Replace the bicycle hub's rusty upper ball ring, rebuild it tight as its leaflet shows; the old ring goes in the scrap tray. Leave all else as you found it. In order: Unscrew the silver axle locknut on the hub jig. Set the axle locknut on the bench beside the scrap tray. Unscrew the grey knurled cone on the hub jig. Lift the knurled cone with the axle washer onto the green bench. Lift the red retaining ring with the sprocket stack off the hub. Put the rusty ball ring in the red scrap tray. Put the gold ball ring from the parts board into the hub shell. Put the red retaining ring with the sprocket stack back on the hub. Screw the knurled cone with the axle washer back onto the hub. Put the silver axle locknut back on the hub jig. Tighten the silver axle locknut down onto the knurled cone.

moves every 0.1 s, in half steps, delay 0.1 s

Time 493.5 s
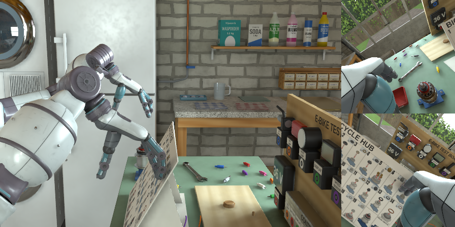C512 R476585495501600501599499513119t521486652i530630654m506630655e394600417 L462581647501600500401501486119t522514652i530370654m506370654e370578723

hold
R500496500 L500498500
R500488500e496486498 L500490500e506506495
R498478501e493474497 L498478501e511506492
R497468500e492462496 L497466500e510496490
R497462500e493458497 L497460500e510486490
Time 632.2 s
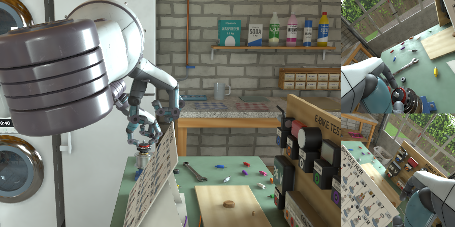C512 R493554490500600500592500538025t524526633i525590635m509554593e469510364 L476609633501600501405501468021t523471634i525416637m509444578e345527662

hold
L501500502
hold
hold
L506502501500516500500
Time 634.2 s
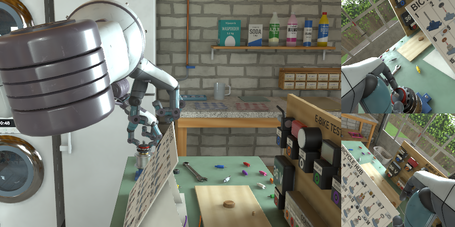C512 R493554491500600500592500538025t524526633i525590635m509554593e469510364 L477610632500600500401500512020t523471634i525416637m509444578e344526662

L506496501502458499500
L506498501502458499500
L503498500502460499500
L500498500500462500500
L500498500500474500500
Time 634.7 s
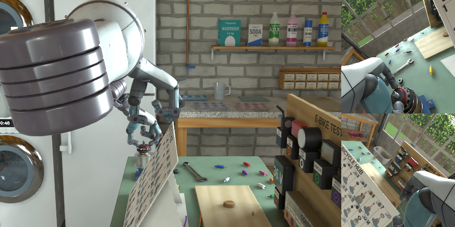C512 R493553490500600500592500538025t524526633i525590635m509554593e469510364 L477610633500600500403500476021t523471635i525416637m509444578e345526662

hold
hold
Lt502485493i503518491
hold
hold
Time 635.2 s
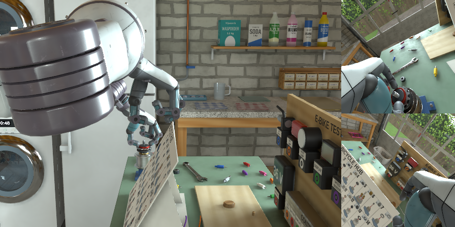C512 R493554490500600500592500538025t524526633i525590635m509554593e469510364 L477610633500600500405500468021t523471635i525416637m509444578e346527662

L502500499
L502504499
L502506499
L502508499
L502508499
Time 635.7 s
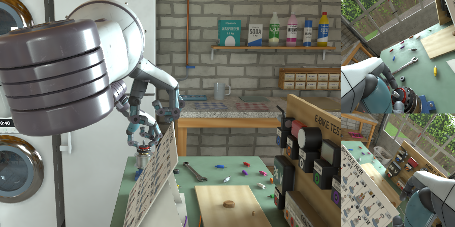C512 R493554490500600500592500538025t524526633i525590635m509554593e469510364 L477611633500600500405500468021t524471635i525416637m509444578e346528662

L502510499
L502510499
L500498500
hold
hold
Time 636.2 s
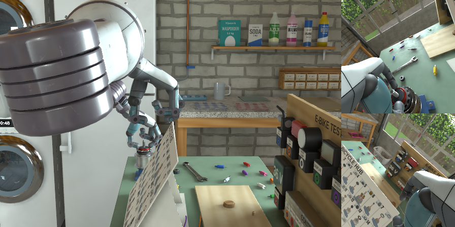C512 R493554490500600500592500538025t524526633i525590635m509554593e469510364 L477612633500600500405500468021t524471634i525416637m509444578e346528662

L502500499
hold
hold
Lt501485494i503517492
L502500499t500493498i501508497
Lt500500499i500500501
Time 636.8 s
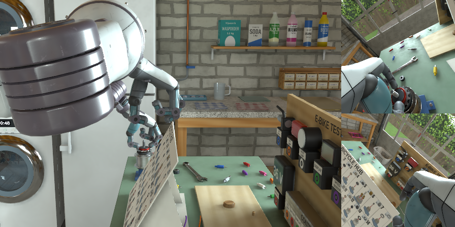C512 R493554490500600500592500538025t524526633i525590635m509554593e469510364 L477612633500600500405500468021t524471635i525416637m509444578e346528662

Lt500501500i500499500
L502498499
L502488499t501501500i500498500
L500474500t501498498i501503498m500502514
L498454501t501494498i501506497m500502513
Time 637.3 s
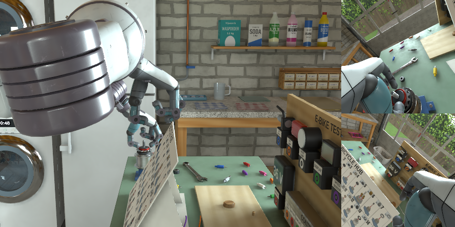C512 R493554490500600500592500538025t524526633i525590635m509554593e469510364 L477610632500600500405500468022t524472635i525415637m509444579e346528662

L504438502500494500500t501489497i502510496m500501507
L519432506500482500500t500498500i500498500m499499504
L537440510501470502500t499500501
L558458519501462502500
L574476523501460502500
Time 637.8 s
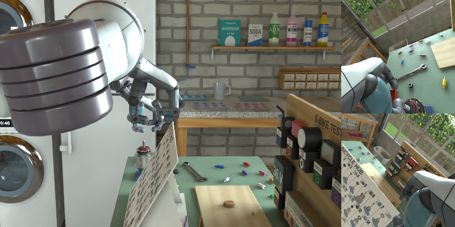C512 R493554490500600500592500538025t524526633i525590635m509554593e469510364 L482595634500600500411500454014t524466633i526417635m508445593e348528662

L579494524500460500500
L579506524503460500500
L571526523503460500500e595554481
L563544519503460500500
L548562515503460500500
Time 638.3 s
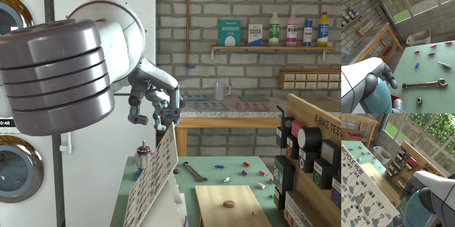C512 R493554490500600500592500538025t524526633i525590635m509554593e469510364 L500597640500600499432499426015t524466633i526417635m508445593e370542659

L535574511503460500500
L525582507504460499500
L516584505504462499500
L510582503502462499500
L506576501502464499500e536540474
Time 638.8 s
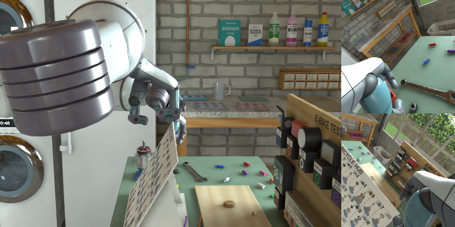C512 R493554490500600500592500538025t524526633i525590635m509554593e469510364 L508617643500600499465500406015t524466633i526417635m508445593e387558652

L502562499503476500500
L500544500503490500500
L500524500
L498510501500500500500
hold
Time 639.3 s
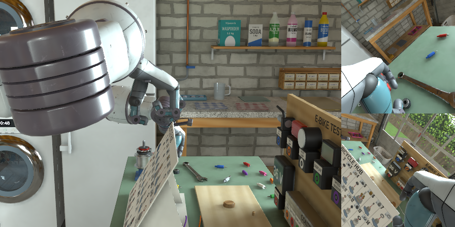C512 R493554490500600500592500538025t524526633i525590635m509554593e469510364 L508627643500600500475500403015t524466633i526417635m508445593e390563649

hold
L500520500
L500538500
L498550501
L501546502
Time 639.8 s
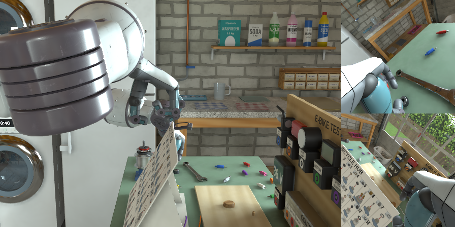C512 R493554490500600500592500538025t524526633i525590635m509554593e469510364 L508632643500600500475500403015t524466633i526417635m508445593e390564648

L500540500
L500530500
hold
L500504500t500498500i499501500
Lt500495500i500505501
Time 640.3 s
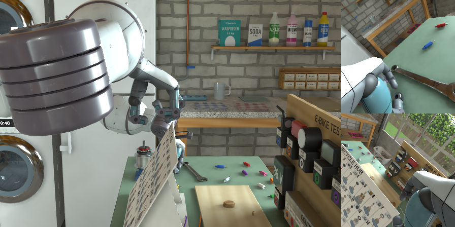C512 R493554490500600500592500538025t524526633i525590635m509554593e469510364 L508639643500600500475500403015t524466634i526417635m508445593e390568647

hold
Li500505500
Li501506500
Li501506500
Lt500503499i500501499
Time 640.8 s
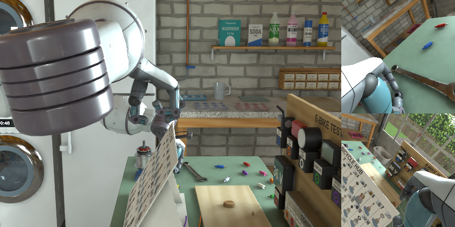C512 R493554490500600500592500538025t524526633i525590635m509554593e469510364 L508639643500600500475500403007t524462634i526423636m508445593e390568647

Lt501498498i501504497m500500498
Lt501492496i501507495m501501496
L500500500t501488496i502511495
Lm500500496
Lt501488495m500500496
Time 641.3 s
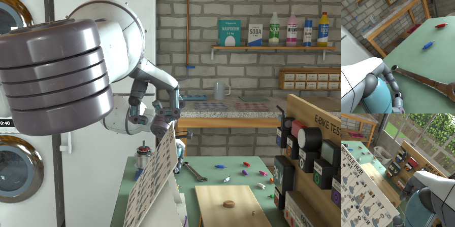C512 R493554490500600500592500538025t524526633i525590635m509554593e469510364 L508639643500600500475500403007t524463634i527425635m509446589e390568647

Lm500500496
L500498500m500500496
L500478500500496500500e504488505
L500452500500492500500m500500496e506480508
L498422501500486500500e510476507
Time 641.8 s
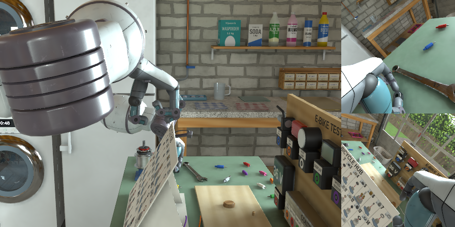C512 R493554491500600500592500538025t524526633i525590635m509554593e469510364 L508635643501600500478500403008t524463634i527424636m509446583e391566648

L494406499500480500500m500500497e514476505
L492392496500476500500m500499498e518474504
L487388492500474503500e521472505
L479390491500472503500e518472504
L470394489500474503500
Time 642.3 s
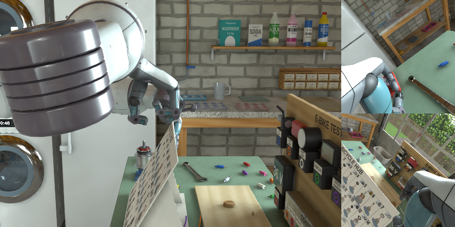C512 R493554490500600500592500538025t524526633i525590635m509554593e469510364 L505609642501600500498500400008t525463634i527424636m509445579e394559649

L461416487500478503500
L455442483500482503500e496458515
L453456482500482503500e492422526
L436468480501480502500e479398532
L412488470500476503500e466402532
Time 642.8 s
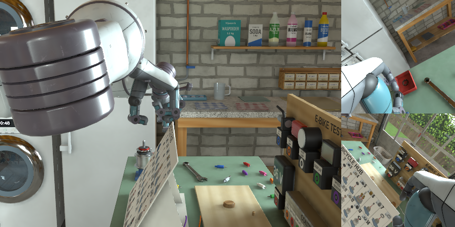C512 R493554490500600500592500538025t524526633i525590635m509554593e469510364 L495594638501600501514500401008t525463634i527424636m509445579e393549653

L403512469498476504500e462428525
L417526474498478504500e467460516
L447534484497484502500e480486507
L477536492e496500501
L496528498500496503500
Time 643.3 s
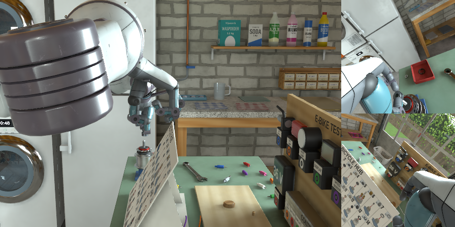C512 R493553490500600500592500538025t524526633i525590635m509554593e469510364 L476598632501600500531500405008t525463634i527425636m509445579e384534658

hold
hold
hold
hold
hold
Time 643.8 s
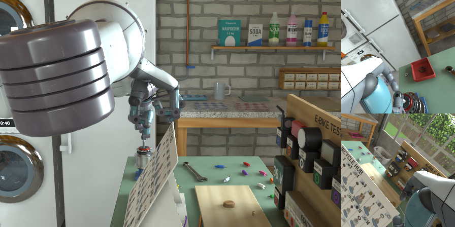C512 R493554490500600500592500538025t524526633i525590635m509554593e469510364 L476601632500600501532501405008t525463634i527425636m509445579e385535658

hold
hold
hold
L500502500
L500506500
L500508500
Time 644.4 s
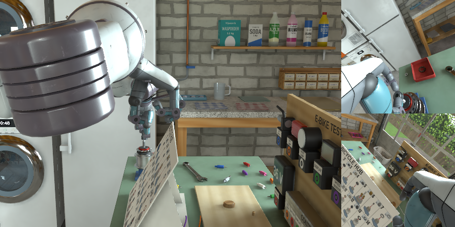C512 R493554490500600500592500538025t524526633i525590635m509554593e469510364 L476601632500600501532501405008t525463634i527425636m509445579e385535658

L500508500
L500508500
L500510500
L500510500
L500512500
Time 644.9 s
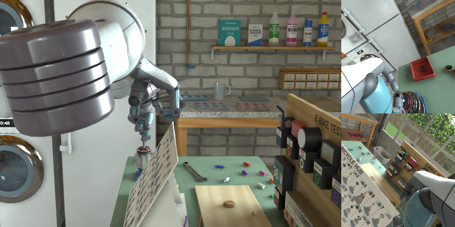C512 R493554490500600500592500538025t524526633i525590635m509554593e469510364 L476603632500600501532501405008t525463633i527424636m509445579e385536658

L502510499
L502510499
L502510499
L503512500
L503512500
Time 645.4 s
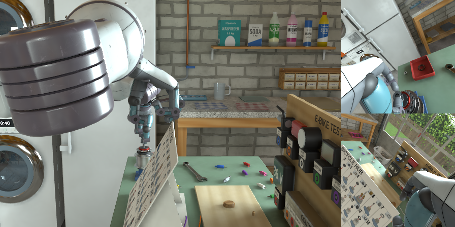C512 R493554490500600500592500538025t524526633i525590635m509554593e469510364 L476605632500600501532501405008t524463633i527424636m509445579e385537658

L503510500
L503510500
L504510499
L504510499
L503512500
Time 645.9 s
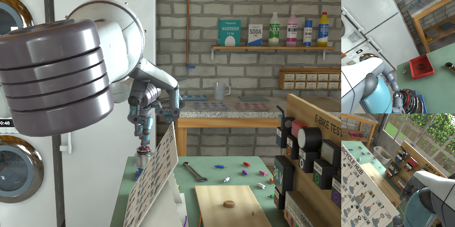C512 R493554490500600500592500538025t524526633i525590635m509554593e469510364 L476608632500600501532501405008t524463633i526424636m509445579e385537657

L503500500
L503498500
hold
hold
hold
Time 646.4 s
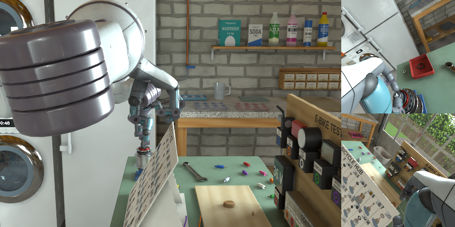C512 R493554490500600500592500538025t524526633i525590635m509554593e469510364 L476608632500600501532501405008t524463633i526424636m509445579e385538657

hold
L503500500500538500500
L503500500497574500500
L501500502497594500500
L501500502499596498500
L503500500499594498500
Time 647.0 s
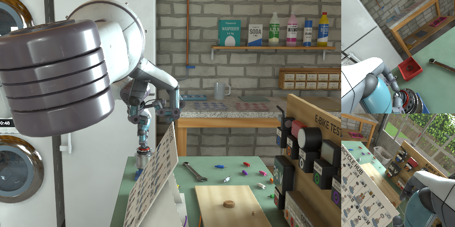C512 R493553490500600500592500538025t524526633i525590635m509554593e469510364 L476608632499600500482500402008t524463633i526424636m509445579e370533661

L503500500499588498500
L503500500498558497500
hold
L503500500499504498500
L502500499499500498500
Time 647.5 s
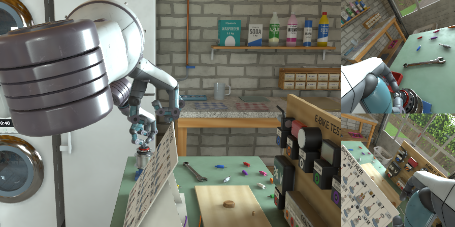C512 R493554490500600500592500538025t524526633i525590635m509554593e469510364 L476608632500600500436500423008t525463633i526424636m509445579e358529662

hold
hold
Lt500492497i502509496m500500499
Lt500497499i501503499m500500499
Lt500501500i500499500m500500501
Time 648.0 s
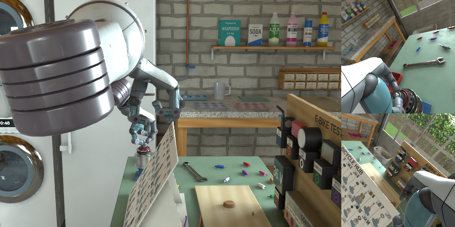C512 R493554491500600500592500538025t524526633i525590635m509554593e469510364 L476608632501600500436500423008t524463633i527424636m509445579e357529662

Lm500500501
L502504499t500502500i499498500
L498506501t500502500i499497500m500500502
L480504500t500503500i499495500m500501507
L465500496t500501500i500496499m500500507
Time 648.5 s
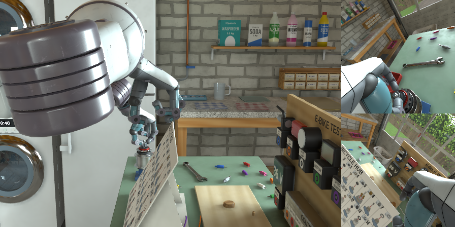C512 R493554490500600500592500538025t524526633i525590635m509554593e469510364 L477609632501600500436500423010t524464633i526422636m509445580e357529662

L481500491m500501507
L510502483e522500499
L527502476i500504499
L530502473i501505499
L533506498i501505499
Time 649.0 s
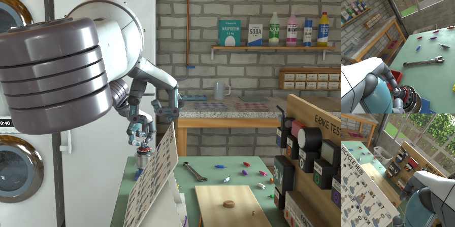C512 R493553491500600500592500538025t524526633i525590635m509554593e469510364 L475608630501600500437501423014t524465633i525415636m509446589e357528662

L536502529501500502500i501505499
L514498539i500501500m500500501
L486500528i500499500m500499502
L470502527t498498499
L467502529t494497499
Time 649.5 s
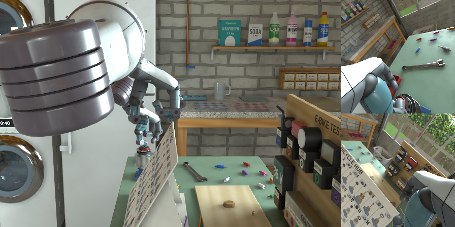C512 R493554490500600500593500538025t524526633i525590635m509554593e469510364 L480608633500600500437500423014t531467634i526419635m509446591e359529662

L460504509m500500501
L459506485t490494497
L484506472
L514502472t500499500
L529500469t502501501i500501500
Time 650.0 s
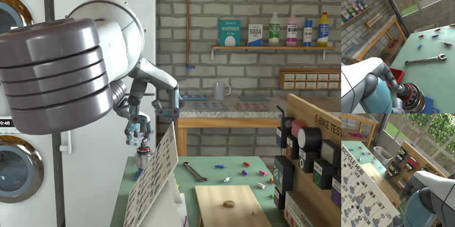C512 R493553491500600500592500538025t524526633i525590635m509554593e469510364 L472609633501600501437501422012t522464633i526418635m509446592e354528662

L531500471
L533502498i501504499
L536500529
L514500539i500501500m500500501
L487500529
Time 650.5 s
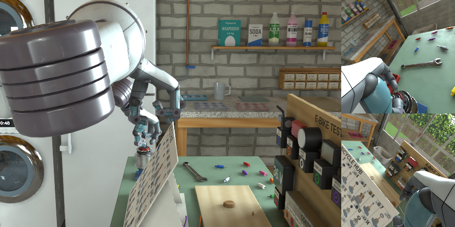C512 R493554490500600500592500538025t524526633i525590635m509554593e469510364 L480609631500600501437500423012t524465634i526419635m509446592e362530662

L470502527
L467504529t494498499
L459504508t491497499
L455506486t490494498
L483504473t494496498
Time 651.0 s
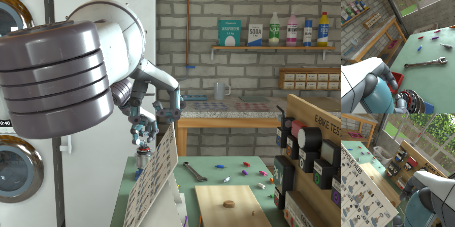C512 R493554489500600500592500538025t524526633i525590635m509554593e469510364 L475608635500600501437500422015t527467634i526419635m509446593e355528662

L516502474t499499499
L531500471t501501500
L532502469e537508500
L534502495e532502499
L536500529t501500500i501504498
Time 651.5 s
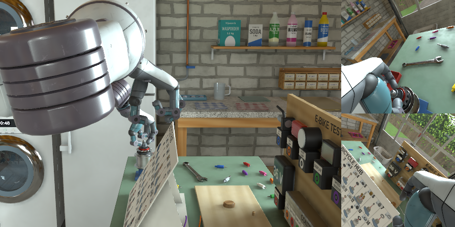C512 R493554490500600500592500538025t524526633i525590635m509554593e469510364 L478609628500600500437500423013t523465633i526418636m509446593e361530662

L512498541i500501499
L484502529
L470502527t498499500i500499501
L467504529t493499500
L457504509t491499500
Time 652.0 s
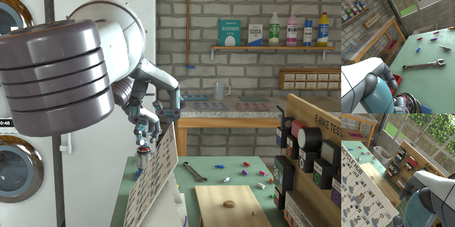C512 R494554490500600500593500538025t524526633i525590635m509554593e469510364 L479608634500600500436500423014t534466634i526419635m509446593e358528662

L451506486
L480506475t491496498
L513502473t498499500
L531502471t501500500
L532502469i500503499
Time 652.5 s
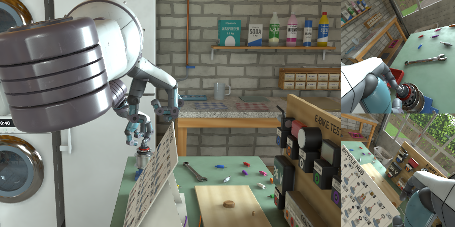C512 R493553491500600500592500538025t524526633i525590635m509554593e469510364 L474609632501600500437501422013t522464633i525416636m509446593e357529662

L536502496
L536500529i501505498
L514498539i500501500
L484500529
L470502527i500499500
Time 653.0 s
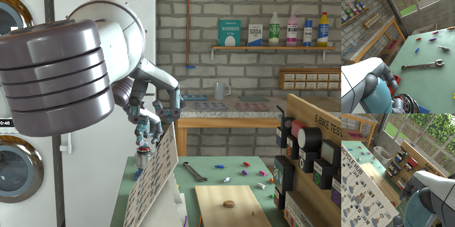C512 R493554490500600500592500538025t524526633i525590635m509554593e469510364 L481609633500600500437500423014t528467634i526420635m509446593e360530662

L468504528t494498499
L460504509t491496499
L456506487t490494497
L483506473t495496498
L514502472t500500499
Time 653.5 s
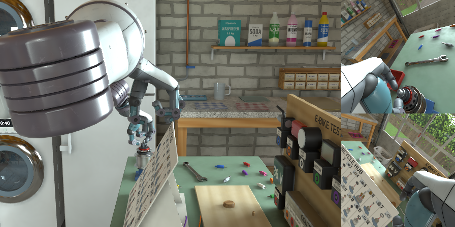C512 R493554490500600500592500538025t524526633i525590635m509554593e469510364 L472609634500600501437501422012t523465633i526419635m509446593e354528662

L531500468t502501500
L529500464t502501501
L516502474i501504500e527502500
Li501506499
Li500501500
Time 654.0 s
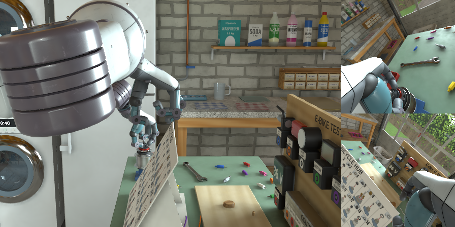C512 R494554490500600500592500538025t524526633i525590635m509554593e469510364 L477609627500600501437500423012t524465633i526419635m509446593e361530662

hold
hold
hold
L519502523
L533502543i500499500
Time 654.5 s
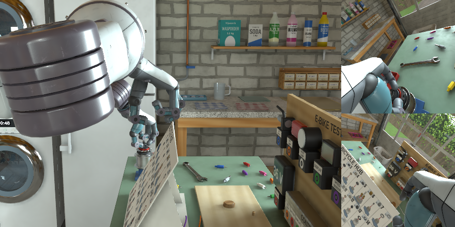C512 R493554490500600500592500538025t524526633i525590635m509554593e469510364 L477609627500600500437500423012t524464633i526419635m509446593e361530662

L516500543
L487500527
L470502527
L467502529t494497499
L457504509
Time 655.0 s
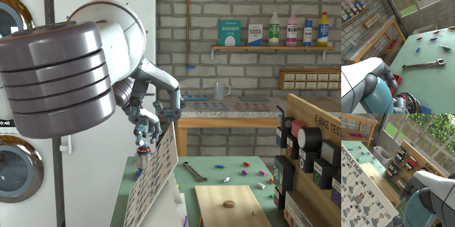C512 R494554490500600500593500538025t524526633i525590635m509554593e469510364 L479609634500600500437500423016t533468635i526418635m509446593e358528662

L455506486t490494497
L482506471t495496497
L514502472t500500499
L531500471t501501501
L533500471t502501501i501503499
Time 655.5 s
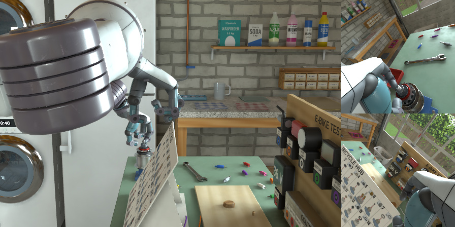C512 R493553491500600500592500538025t524526633i525590635m509554593e469510364 L474609631501600500437501422013t523464632i525415636m509446593e357529662

L535502497i501505499
L536500529i500505499
L512500541i500501500
L487500529i500499500
L471502528
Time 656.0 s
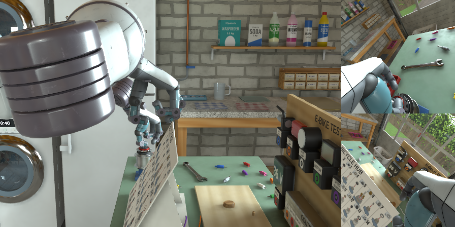C512 R493554490500600500592500538025t524526633i525590635m509554593e469510364 L481609633500600500437500423013t528467633i526420635m509446593e360530662

L467504529t494498499
L457506509
L453506487t490496498
L481504474t493496498
L514502472t499499500
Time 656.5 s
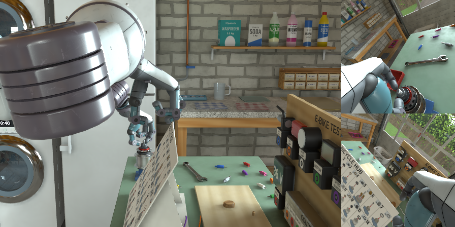C512 R493554490500600500592500538025t524526633i525590635m509554593e469510364 L473609634500600501437501422013t524465633i526419635m509446593e354528662

L531502471i500501500
L532502469t502501501e539506499
L535502497i500504499
L536500529i501505499
L511502539i500501500
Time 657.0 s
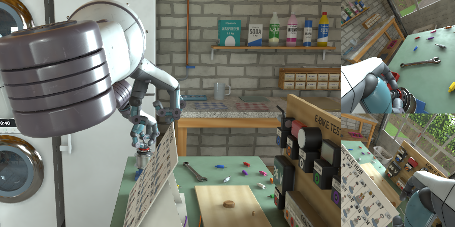C512 R494554490500600500592500538025t524526633i525590635m509554593e469510364 L480609630500600501437501423012t524465633i526419635m509446593e362530662

L484500529
L471502528i500499500
L468504528t494497499
L460504509
L458506486t490493497
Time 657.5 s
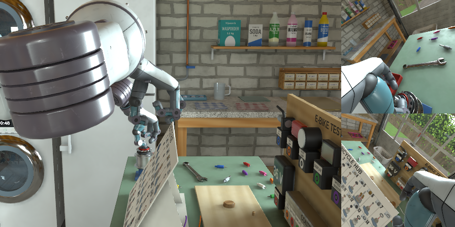C512 R493554489500600500593500538025t524526633i525590635m509554593e469510364 L476609634500600500437500423016t529469635i526419635m509446593e355528662

L484506472t496496498
L514502472t500500499
L529500469t502501501
L531500471
L535502497i501504499
